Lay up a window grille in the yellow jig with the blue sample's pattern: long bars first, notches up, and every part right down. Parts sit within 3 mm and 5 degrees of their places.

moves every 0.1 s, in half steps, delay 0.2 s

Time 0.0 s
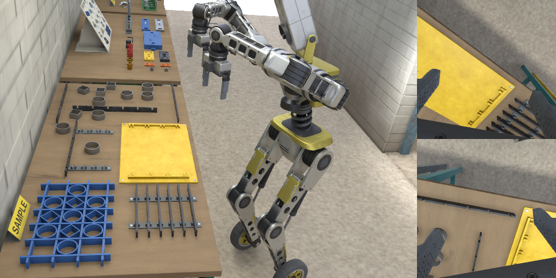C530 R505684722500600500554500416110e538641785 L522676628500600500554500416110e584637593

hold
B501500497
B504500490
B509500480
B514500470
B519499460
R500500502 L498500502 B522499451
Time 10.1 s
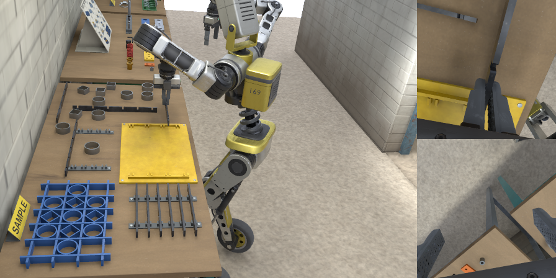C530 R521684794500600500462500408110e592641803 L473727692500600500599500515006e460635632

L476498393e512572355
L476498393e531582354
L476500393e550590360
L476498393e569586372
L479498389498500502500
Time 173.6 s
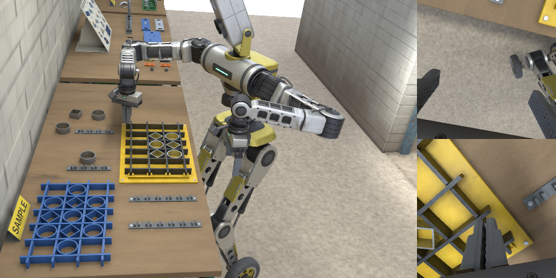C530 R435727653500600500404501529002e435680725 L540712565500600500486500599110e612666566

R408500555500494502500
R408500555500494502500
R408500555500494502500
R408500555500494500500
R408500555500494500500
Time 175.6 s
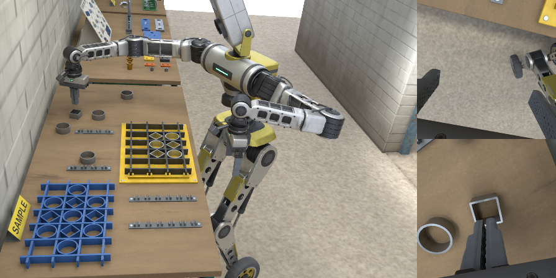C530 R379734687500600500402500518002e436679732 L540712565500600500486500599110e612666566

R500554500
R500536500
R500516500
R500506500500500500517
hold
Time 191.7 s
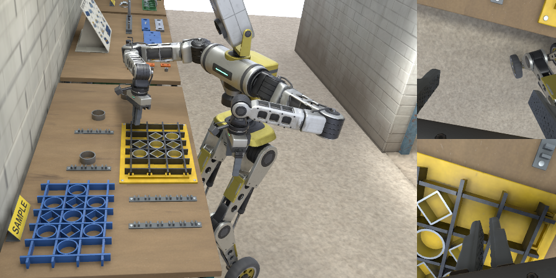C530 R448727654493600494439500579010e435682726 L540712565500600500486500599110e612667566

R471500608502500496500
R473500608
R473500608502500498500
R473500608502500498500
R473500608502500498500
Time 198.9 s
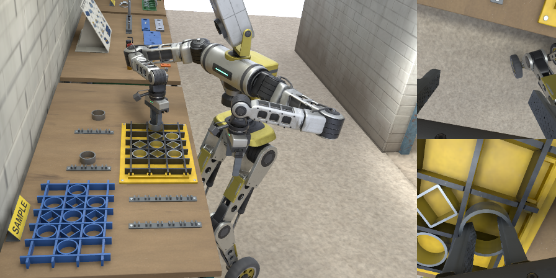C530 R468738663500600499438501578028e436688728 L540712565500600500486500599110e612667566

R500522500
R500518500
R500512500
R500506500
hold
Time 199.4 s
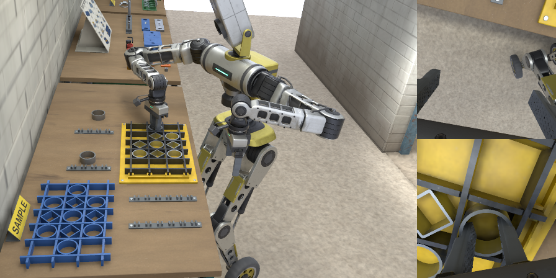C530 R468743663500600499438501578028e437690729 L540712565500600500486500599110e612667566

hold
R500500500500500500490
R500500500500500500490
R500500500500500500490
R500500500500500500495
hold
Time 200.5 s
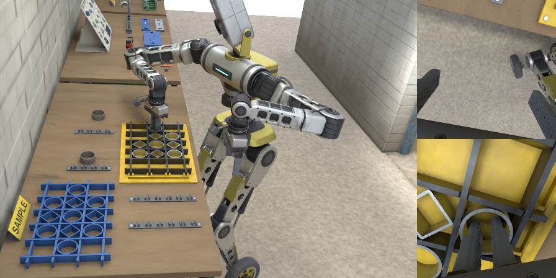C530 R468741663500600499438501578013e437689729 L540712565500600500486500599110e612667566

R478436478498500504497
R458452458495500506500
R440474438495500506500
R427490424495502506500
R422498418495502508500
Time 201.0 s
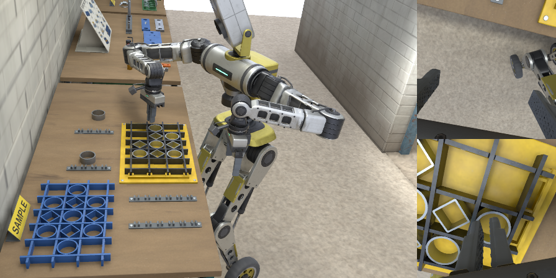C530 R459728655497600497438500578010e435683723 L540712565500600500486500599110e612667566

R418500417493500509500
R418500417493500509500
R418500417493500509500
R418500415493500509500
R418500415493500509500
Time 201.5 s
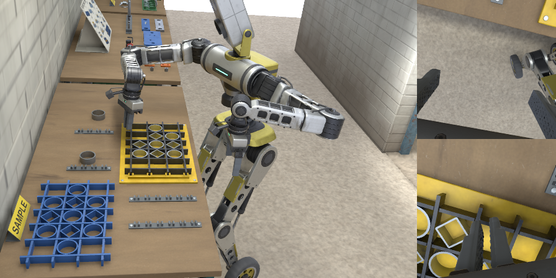C530 R438727633490599492439500579010e435682708 L540712565500600500486500599110e612667566

R418500415493500509500
R418500415493500509500
R423500422493500509500
R433500431493500507500
R451506451495500506500
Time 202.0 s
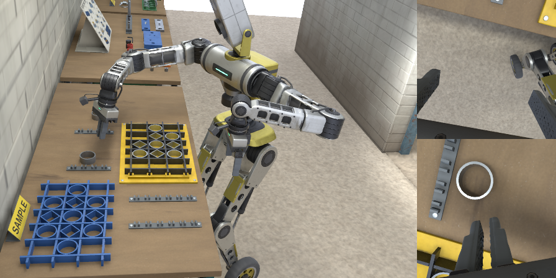C530 R417727611484598487439500579010e441679689 L540712565500600500486500599110e612667566

R473516473
R489518489
R496510498
hold
hold
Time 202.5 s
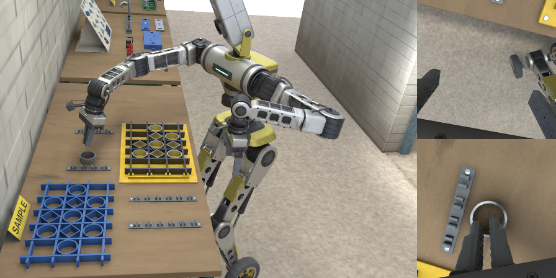C530 R410730604482597485439500579010e445679680 L540712565500600500486500599110e612667566

hold
R506518503500500502500
R509538507
R504558504
R498564498500498500500
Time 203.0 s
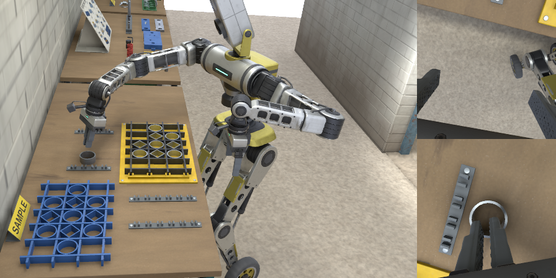C530 R411733605480597485439500579010e445681682 L540712565500600500486500599110e612667566

R496556496
R494536495
R494516497
R500506498500500500521
R500500500
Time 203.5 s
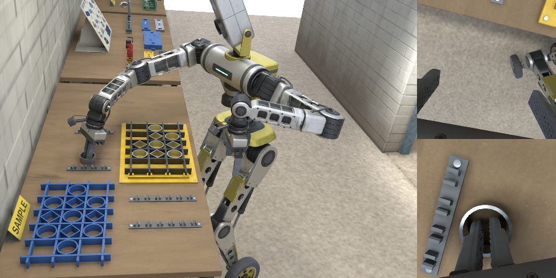C530 R410745604481597485438500578010e447686680 L540712565500600500486500599110e612667566

hold
hold
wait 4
R500482500
R500464500
R502448500
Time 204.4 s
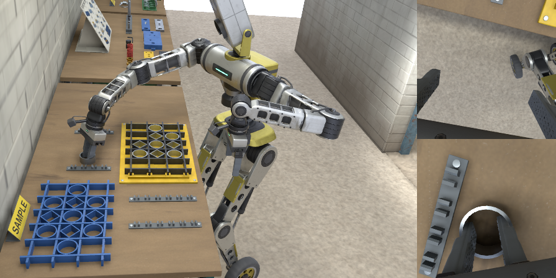C530 R410745604481597485438500579028e447686680 L540712565500600500486500599110e612667566

R508442499
R522438498
R543442496
R569462493
R590482489
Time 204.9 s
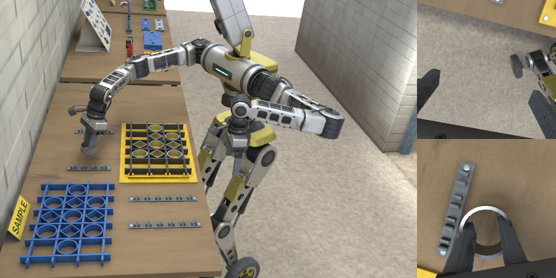C530 R413731604480597485438500579028e444679682 L540712565500600500486500599110e612667566

R602496488
R608500489
R608500489
R608500489
R608500489
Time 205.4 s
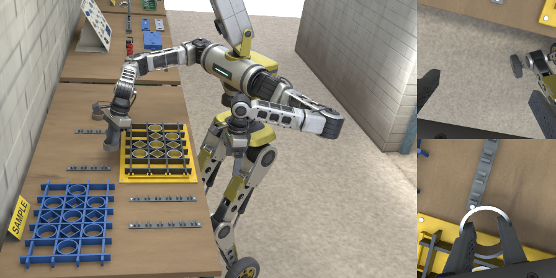C530 R438727601480597485438500579028e445680681 L540712565500600500486500599110e612667566

R608500489
R604500488
R598502490
R577512492
R553522493500502498500
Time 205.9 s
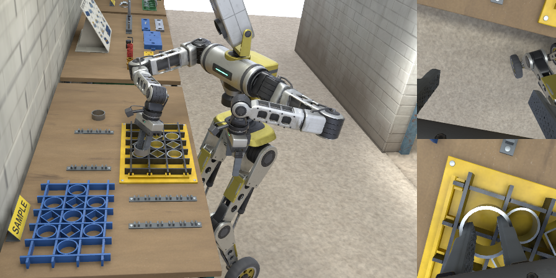C530 R466727598480597485438500579028e451681672 L540712565500600500486500599110e612667566

R526532497
R510534499
R502524502
hold
hold
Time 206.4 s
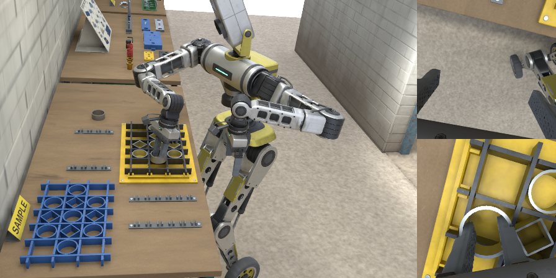C530 R476734597481597486439500579028e454685669 L540712565500600500486500599110e612667566

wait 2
R500502500498498502500
R500508500
R500512500
R498514500
R500518500
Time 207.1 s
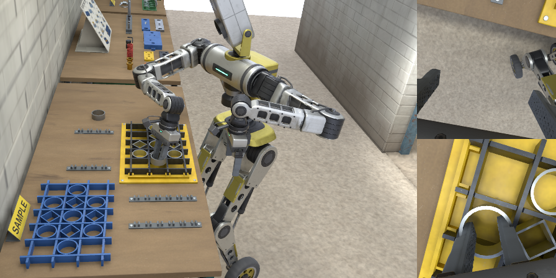C530 R476736597480597484438500579028e454686670 L540712565500600500486500599110e612667566

R500522500
R500522500500500502500
R500522500
R502518500
R500512500
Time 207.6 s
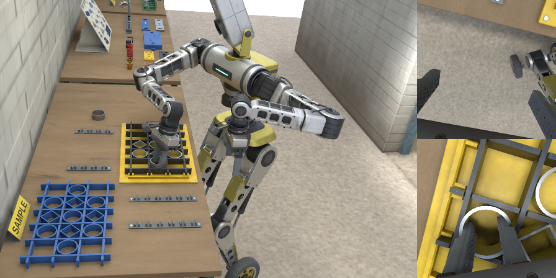C530 R476741597480597484438500579028e455689670 L540712565500600500486500599110e612667566

hold
hold
R500502500500500500490
R500502500500500500490
R500502500500500500490
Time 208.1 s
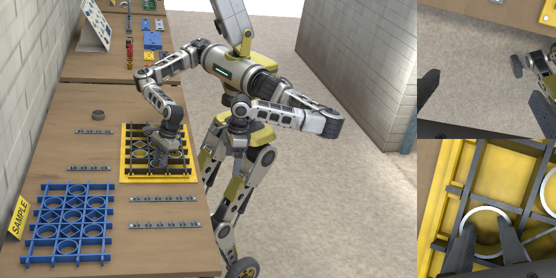C530 R476743597480597484438500579023e455689670 L540712565500600500486500599110e612667566

hold
hold
hold
R500496500
R500480500
R500460500
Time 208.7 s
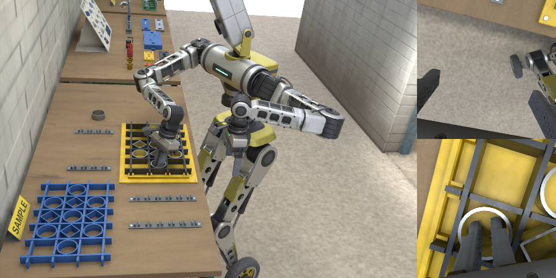C530 R476743597480597484438500579013e455689670 L540712565500600500486500599110e612667566

R495442506
R488434515502500498503
R472444535502500496500
R456462556503500494494
R440484574505500494500
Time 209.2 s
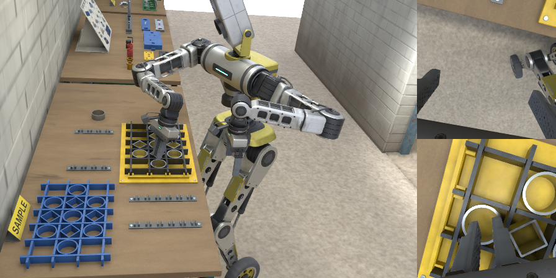C530 R474729601481597485438500579016e451683673 L540712565500600500486500599110e612667566

R431496584505500494500
R429502589505500494500
R429500589505500494500
R429502589507500495500
R429502589507500495500
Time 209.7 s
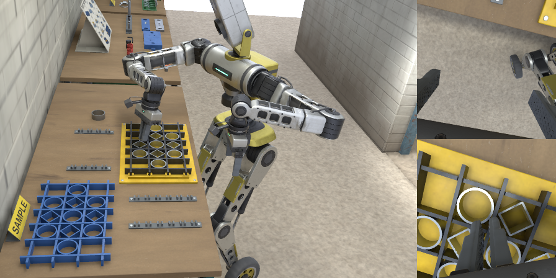C530 R456727623486598488438501579009e438683696 L540712565500600500486500599110e612667566

R429500589505500494500
R429500589505500494500
R429500587505502494500
R429502587507500495500
R429502589507500495500
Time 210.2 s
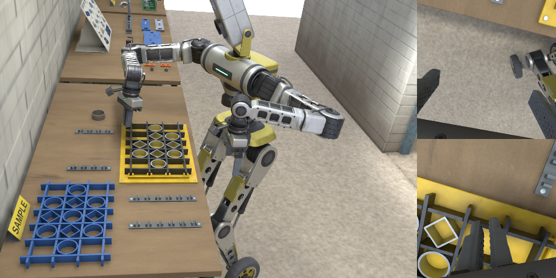C530 R437727647491599492438501579009e435682722 L540712565500600500486500599110e612667566

R429500589505500494500
R429500587505500494500
R429500587505500494500
R429500589505502494500
R429500587504502496500e515482548
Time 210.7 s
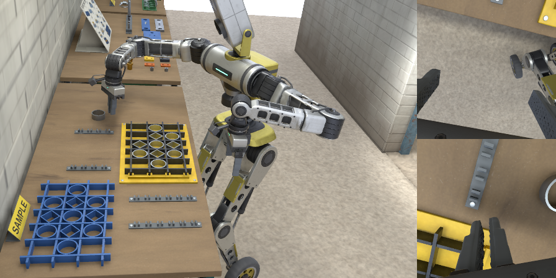C530 R418728670496600497438501579009e438680742 L540712565500600500486500599110e612667566

R438500578504500496500
R449502563504500496500
R470510539
R484516519
R495512506
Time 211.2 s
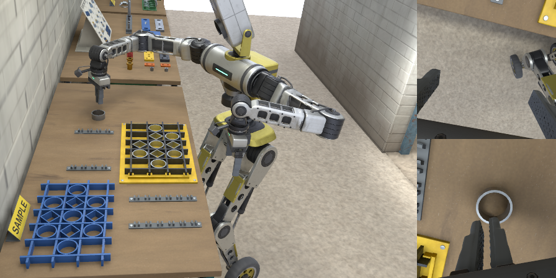C530 R404728689500600500439501579009e441677750 L540712565500600500486500599110e612667566

hold
hold
hold
R500520498
R500540498500498500500
R500558500
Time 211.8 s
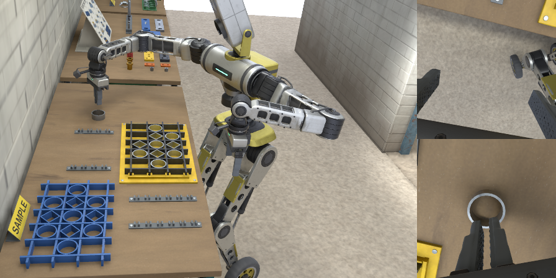C530 R403730689500600500439500579009e441678751 L540712565500600500486500599110e612667566

R498562500
R500554500
R500536500
R500518500
R500506500500500500522
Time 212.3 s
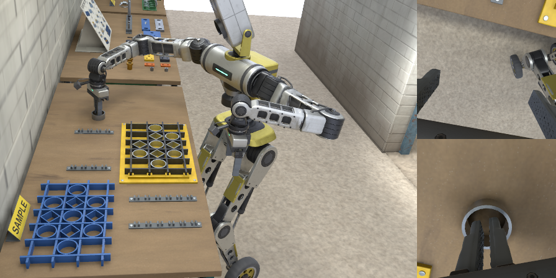C530 R403744689500600500438500579009e441682750 L540712565500600500486500599110e612667566

hold
hold
hold
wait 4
R500482500
R500464500
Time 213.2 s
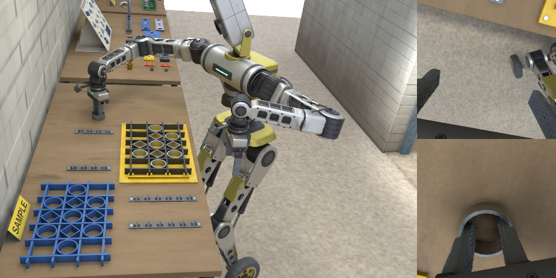C530 R403746689500600500438500579028e441682750 L540712565500600500486500599110e612667566

R502446500
R504440496
R518438484
R535444469
R555462453
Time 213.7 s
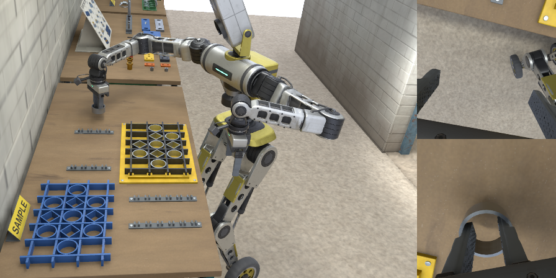C530 R404734689500600500438500579028e441679750 L540712565500600500486500599110e612667566

R568482438
R577496429
R580500428
R582500428e485506450
R582500428e484502438
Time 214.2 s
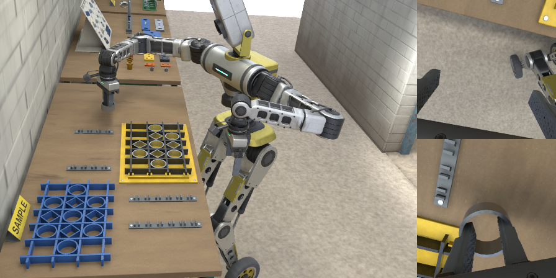C530 R420727674500600500438500579028e438680742 L540712565500600500486500599110e612667566

R582500428
R581500430
R579498432
R573500435
R560512446
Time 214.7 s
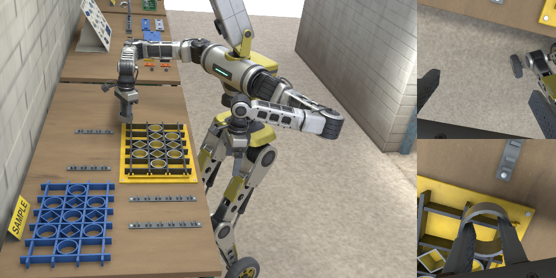C530 R442728655500600500438500579028e435682724 L540712565500600500486500599110e612667566

R542522462
R522532482
R507534495
R500524500
hold
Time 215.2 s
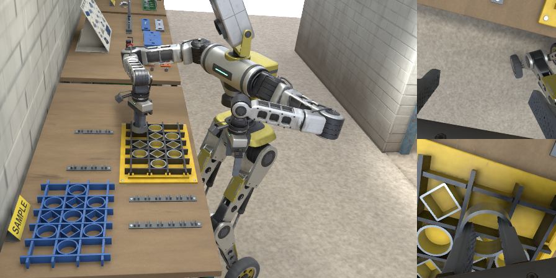C530 R454733644500600500438500579028e435685714 L540712565500600500486500599110e612667566

hold
hold
hold
R500504500500502500500
R500508502
R500512502
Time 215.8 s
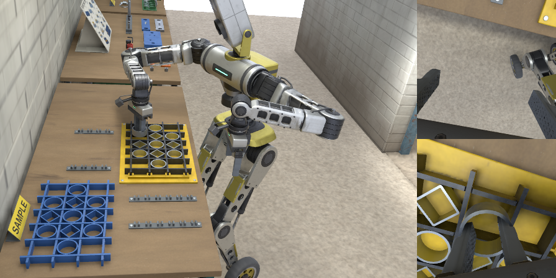C530 R453735644500600500439500579028e436686714 L540712565500600500486500599110e612667566

R500514500498500502500
R500518500
R500522500500500500500
R500522500
R500522500
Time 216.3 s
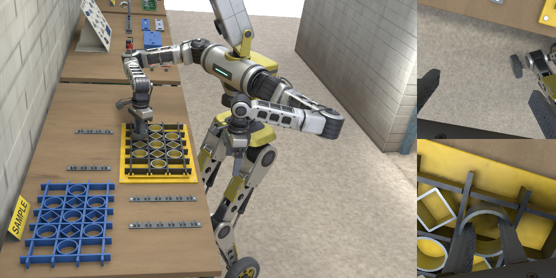C530 R453740644500600499439500579028e436688715 L540712565500600500486500599110e612667566

R500518500
R500512500
hold
R500502500
hold
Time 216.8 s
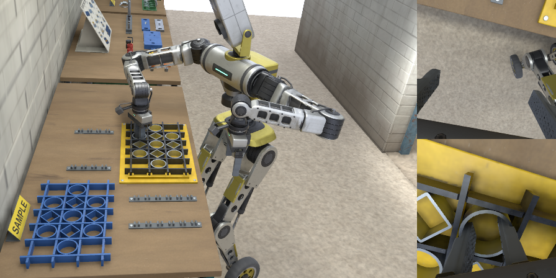C530 R453744644500600499439500579028e436690715 L540712565500600500486500599110e612667566

hold
R500500500500500500490
R500500500500500500490
R500500500500500500490
R500500500500500500495
R500490500
R500472500
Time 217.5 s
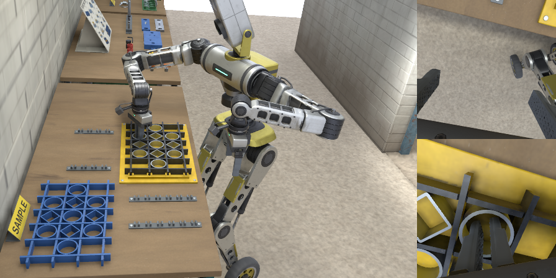C530 R453744644500600500439500579013e436690715 L540712565500600500486500599110e612667566

R500452502
R499436506
R492432523500500500540
R483438549500500500540
R477450574500500500540
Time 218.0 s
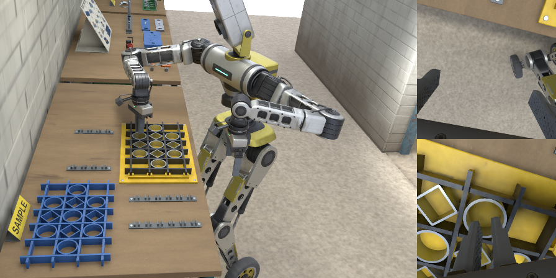C530 R453731646500600499439500579043e435684716 L540712565500600500486500599110e612667566

R471462592500500500540
R468470599502500500528
R468474601
R468474601e531472608
R466474603500500498500
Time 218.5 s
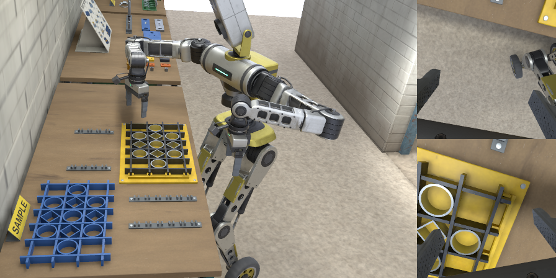C530 R445720670499600499439500579110e437678741 L540712565500600500486500599110e612667566

R466472601
R468472601
R471476588
R480482564
R486490539
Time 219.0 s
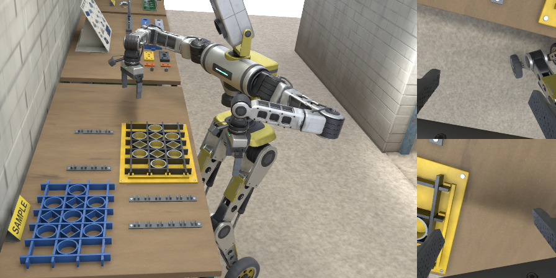C530 R437713696500600499439501579110e451672766 L540712565500600500486500599110e612667566

hold
hold
hold
R500500500
hold
